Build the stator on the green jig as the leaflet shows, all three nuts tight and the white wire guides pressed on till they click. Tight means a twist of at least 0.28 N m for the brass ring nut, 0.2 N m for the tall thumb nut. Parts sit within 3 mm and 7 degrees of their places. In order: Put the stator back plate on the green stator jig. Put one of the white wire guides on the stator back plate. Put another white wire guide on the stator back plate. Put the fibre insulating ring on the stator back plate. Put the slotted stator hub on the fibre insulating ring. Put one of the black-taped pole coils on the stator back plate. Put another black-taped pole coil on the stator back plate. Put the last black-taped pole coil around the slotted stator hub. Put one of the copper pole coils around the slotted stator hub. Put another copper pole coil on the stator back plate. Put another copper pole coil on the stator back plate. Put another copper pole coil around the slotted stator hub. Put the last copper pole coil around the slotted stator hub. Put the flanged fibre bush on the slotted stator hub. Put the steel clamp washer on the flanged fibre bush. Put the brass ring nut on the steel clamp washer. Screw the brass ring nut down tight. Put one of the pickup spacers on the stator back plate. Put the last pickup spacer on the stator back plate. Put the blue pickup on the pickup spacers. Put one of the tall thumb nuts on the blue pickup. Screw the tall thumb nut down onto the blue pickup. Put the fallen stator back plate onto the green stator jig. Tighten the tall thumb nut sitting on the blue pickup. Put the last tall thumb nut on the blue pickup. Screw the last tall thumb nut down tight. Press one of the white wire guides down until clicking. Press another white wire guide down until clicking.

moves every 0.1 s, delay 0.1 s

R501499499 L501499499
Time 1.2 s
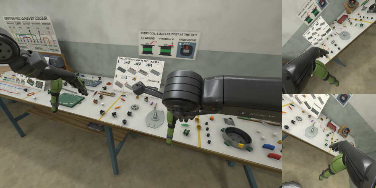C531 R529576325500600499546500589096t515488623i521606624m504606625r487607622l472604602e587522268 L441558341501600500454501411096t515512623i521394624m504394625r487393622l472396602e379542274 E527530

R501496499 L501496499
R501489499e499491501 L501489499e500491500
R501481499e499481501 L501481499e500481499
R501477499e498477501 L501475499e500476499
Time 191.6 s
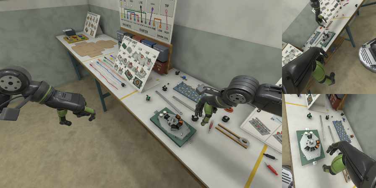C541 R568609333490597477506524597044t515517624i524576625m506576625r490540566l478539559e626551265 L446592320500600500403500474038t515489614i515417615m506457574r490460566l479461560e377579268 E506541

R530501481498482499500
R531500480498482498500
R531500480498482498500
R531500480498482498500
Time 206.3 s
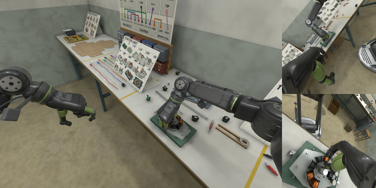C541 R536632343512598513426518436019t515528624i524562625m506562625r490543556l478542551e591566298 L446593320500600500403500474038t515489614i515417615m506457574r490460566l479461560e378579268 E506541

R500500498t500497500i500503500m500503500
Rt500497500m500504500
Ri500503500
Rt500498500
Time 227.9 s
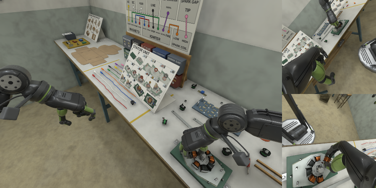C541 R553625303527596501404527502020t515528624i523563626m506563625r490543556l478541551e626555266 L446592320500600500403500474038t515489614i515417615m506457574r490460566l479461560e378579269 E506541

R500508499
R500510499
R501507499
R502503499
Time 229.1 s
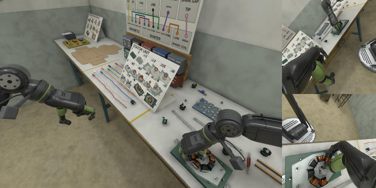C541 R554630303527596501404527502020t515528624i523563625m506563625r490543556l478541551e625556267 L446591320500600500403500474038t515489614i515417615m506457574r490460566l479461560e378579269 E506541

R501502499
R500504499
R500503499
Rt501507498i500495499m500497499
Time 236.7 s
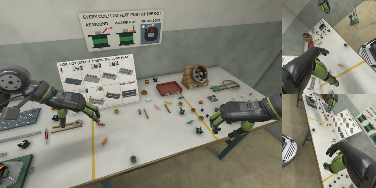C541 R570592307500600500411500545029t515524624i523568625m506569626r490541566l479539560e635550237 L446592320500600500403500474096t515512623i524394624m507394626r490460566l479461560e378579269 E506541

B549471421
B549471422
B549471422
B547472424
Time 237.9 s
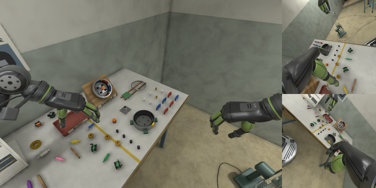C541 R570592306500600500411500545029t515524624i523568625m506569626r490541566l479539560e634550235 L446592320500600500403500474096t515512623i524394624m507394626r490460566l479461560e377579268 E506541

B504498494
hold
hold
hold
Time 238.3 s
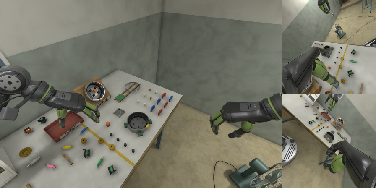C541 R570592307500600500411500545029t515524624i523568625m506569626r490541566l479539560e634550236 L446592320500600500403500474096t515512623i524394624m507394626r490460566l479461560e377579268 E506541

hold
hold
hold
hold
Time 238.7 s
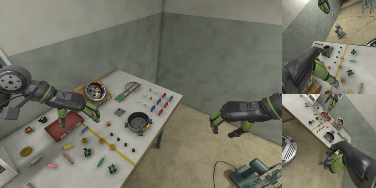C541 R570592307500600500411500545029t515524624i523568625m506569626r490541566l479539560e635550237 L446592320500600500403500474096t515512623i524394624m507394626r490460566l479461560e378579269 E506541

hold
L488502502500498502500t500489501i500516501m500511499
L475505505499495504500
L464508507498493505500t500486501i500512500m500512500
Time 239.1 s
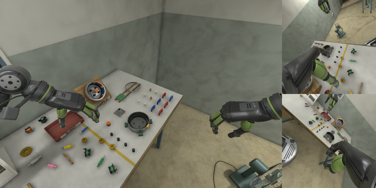C541 R570592307500600500411500545029t515524624i523568625m506569626r490541566l479539560e635550237 L444592321499600500404499473096t515509624i524399625m507397625r490460566l479461560e377578268 E506541

L457509509498492506500t500488500i500512500m500513500
L454510510497491507500t500488500i500513500m500512500
L454510510497491507500t500488500i500511500m500512500
L455510510497491507500t500496500i500505500m500505500
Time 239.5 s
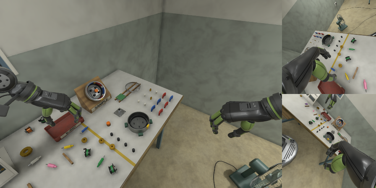C541 R570592307500600500411500545029t515524624i523568625m506569626r490541566l479539560e635550237 L426597325491599495408489461060t515492624i524419625m506415625r490460566l479461560e372572260 E506541

L455510510497490507500t500497500m500505500
L455510510497491507500t500497500m500503500
L454510510496491507500t500496500m500503500
L455510510496491507500i500502500r500500499l500500499
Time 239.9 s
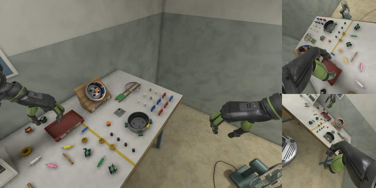C541 R570592307500600500411500545029t515524624i523568625m506569626r490541566l479539560e635550237 L405601330482598489416479449048t515485625i524424625m506422625r490460566l479461560e371567257 E506541

L455511511496491507500t500500499i499500500m500500501r499500500l500499500
L455510511495491507500t500499500i500499500m500500501
L455510511495491506500i500499500m500501500r500500501
L456512511496491506500m500500499
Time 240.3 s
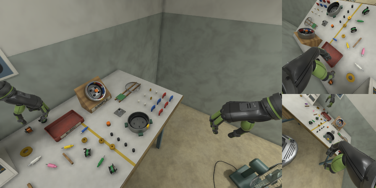C541 R570592307500600500411500545029t515524624i523568625m506569626r490541566l479539560e635550237 L385606335475595479427467440045t515483624i523424625m506423626r490460566l478461560e372569261 E506541

L457515511495491506500
L462522509495492506500
L470530508495492506500
L482531505496493506500
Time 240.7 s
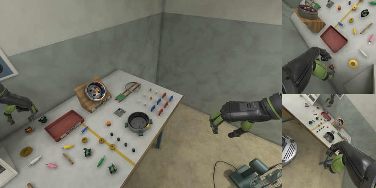C541 R570592307500600500411500545029t515524624i523568625m506569626r490541566l479539560e635550237 L365614339472590468439457434044t515482625i524424625m506423625r490460566l478460560e376573269 E506541

L493527503497495504500
L499515501498497503500
L501504500
Lt500501500
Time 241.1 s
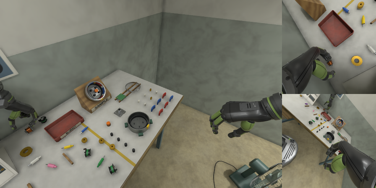C541 R570592307500600500411500545029t515524624i523568625m506569626r490541566l479539560e635550236 L360625340470587460447450431044t515482625i524424625m506423625r490460566l478460560e380577274 E506541

hold
hold
hold
hold
L502498500
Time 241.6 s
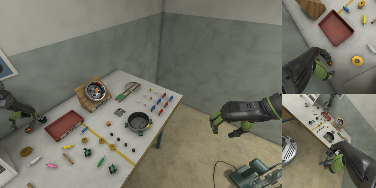C541 R570592307500600500411500545029t515524624i523568625m506569626r490541566l479539560e635550236 L360626340470587460447450431045t515483624i524424625m506423625r490460566l478460560e380577274 E506541

hold
hold
hold
L495503505500499500500
L491508510500498500500
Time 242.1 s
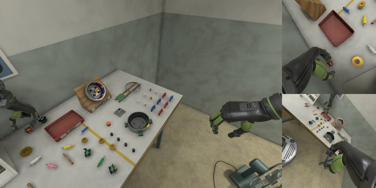C541 R570592307500600500411500545029t515524624i523568625m506569626r490541566l479539560e635550237 L360625341470587460447450431045t515483624i524424625m506423625r490460566l478460560e380577274 E506541

L495512508
L499514503
L500515499
L500513498
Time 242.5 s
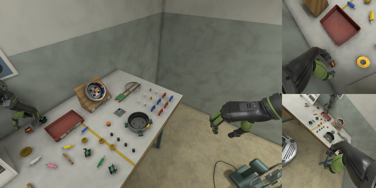C541 R570592307500600500411500545029t515524624i523568625m506569626r490541566l479539560e635550236 L358631344471587459449450430045t515483624i524424625m506423625r490460566l478460560e383579279 E506541

L501510498
L501507499
hold
hold
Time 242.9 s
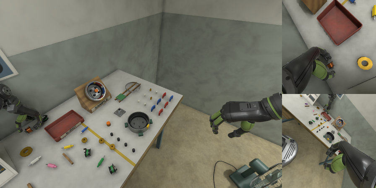C541 R570592307500600500411500545029t515524624i523568625m506569626r490541566l479539560e635550237 L358636344471587460449450430044t515483624i524424625m506423625r490460566l478460560e384580279 E506541

Lt500495500i500504500m500504500
hold
Lt500495500i500505500m500504500
Lt500495500i500505500m500504500
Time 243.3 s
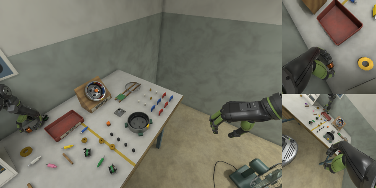C541 R570592307500600500411500545029t515524624i523568625m506569626r490541566l479539560e635550237 L358636344471587460449450430038t515479625i524428625m506426625r490460566l478460560e384580279 E506541

Lt500496500i500504500m500504500
Lt500496500i500505500m500504500
Lt500495500i500505500m500504500
Lt500498500i500502500m500504500
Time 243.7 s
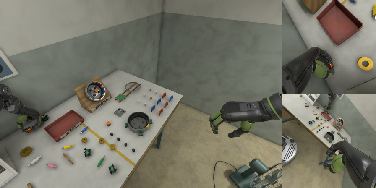C541 R570592307500600500411500545029t515524624i523568625m506569626r490541566l479539560e635550236 L358636344471587460449450430028t515475625i524433625m506431625r490460566l478460560e384581279 E506541

Lt500501500i500499500m500504500
Lt500495499i500502500m500501500r500500499
Lt501489498i500504499m500502499r500500497l500500498
Lt501486496i499506498m500503498l501500497
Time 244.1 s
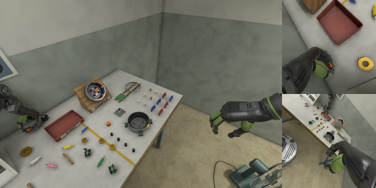C541 R570592307500600500411500545029t515524624i523568625m506569626r490541566l479539560e635550236 L358636344471587460449450430025t515474625i524435626m506434625r490460566l478460560e384580279 E506541

Lt501489497m500505498r500500497
Lt500489497i499507498m500506498r500500497l501499498
L500495499r500500497l500500498
L500490499r500500497l500500498
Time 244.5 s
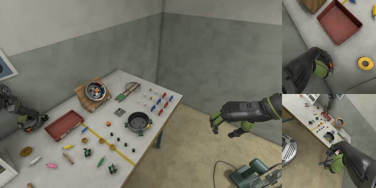C541 R570592307500600500411500545029t515524624i523568625m506569626r490541566l479539560e635550237 L358636344471587460449450430021t515471624i524436625m507434625r490460562l479460557e384580279 E506541

L500479499i499506499r500500497l500500498
L501468500501499500500
L504456500501495499500t502490498r500499498l500499498
L509450500501490499500
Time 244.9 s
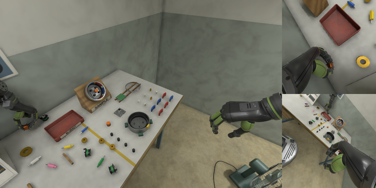C541 R570592307500600500411500545029t515524624i523568625m506569626r490541566l479539560e635550236 L358628344471587460449450430020t514470624i524437625m507435625r490460559l479460554e382578278 E506541

L523456501502487499500
L537466501502484499500r500499498l500499498
L547481501502483499500
L551493501502483499500
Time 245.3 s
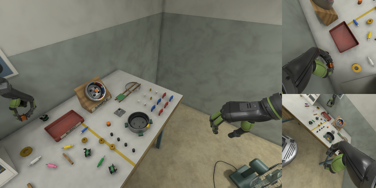C541 R570592307500600500411500545029t515524624i523568625m506569626r490541566l479539560e635550236 L368610344480588458462453420020t515470624i524437625m507435625r490459557l478459552e380574276 E506541

L554498502502482499500r499498499
L554498502502482499500e504509501
L554499502502483499500
L553499502503483500500
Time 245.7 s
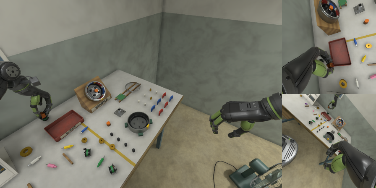C541 R570592307500600500411500545029t515524624i523568625m506569626r490541566l479539560e635550237 L392608345492590457484456411020t515470624i524437625m507435625r490457556l478458551e381578275 E506541

L553499501503483500500
L554498501502483499500e510505513
L554498501502482499500e509496517
L553498501503482500500e512496520
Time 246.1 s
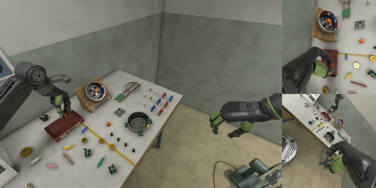C541 R570592307500600500411500545029t515524624i523568625m506569626r490541566l479539560e635550236 L416608346503592460507460409020t515470624i524437625m507435625r490457556l478458551e385583280 E506541

L553498501503483501500e516496524
L554498502502483500500e519493527
L554498502502483500500e522490529
L553498501503483501500e525487530
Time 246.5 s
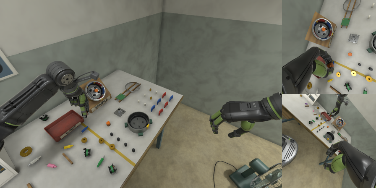C541 R570592307500600500411500545029t515524624i523568625m506569626r490541566l479539560e635550236 L440608347512593465531463412020t515470624i524437625m507435625r490457556l478458551e392580290 E506541

L554499501503483501500e530485532
L552499501502483501500e533484531
L544498500502486501500e530483526
L533498500502489501500e525483520
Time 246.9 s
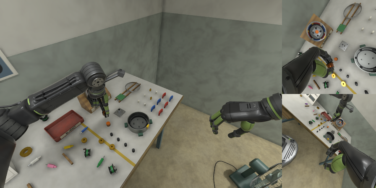C541 R570592307500600500411500545029t515524624i523568625m506569626r490541566l479539560e635550236 L464608348518594473553467422020t515470624i524437625m507435625r490457556l478458551e404574303 E506541

L518499500501494500500e515491511
L504499499500498499500
hold
L498499499
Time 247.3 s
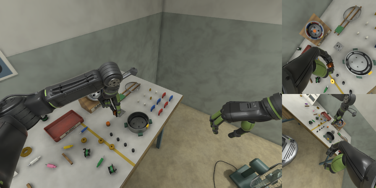C541 R570592307500600500411500545029t515524624i523568625m506569626r490541566l479539560e634550236 L473608348520595476561469428020t515470624i524437625m507435625r490457556l478458551e411570308 E506541

hold
hold
hold
L498499499
hold
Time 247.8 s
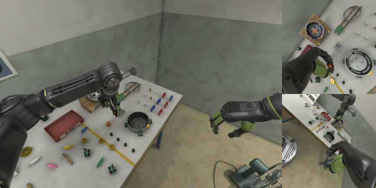C541 R570592307500600500411500545029t515524624i523568625m506569626r490541566l479539560e634550236 L473608348521595476561468428020t515470624i524437625m507435625r490457556l478458551e411570308 E506541

hold
hold
B498501502
B490503509
B480506519
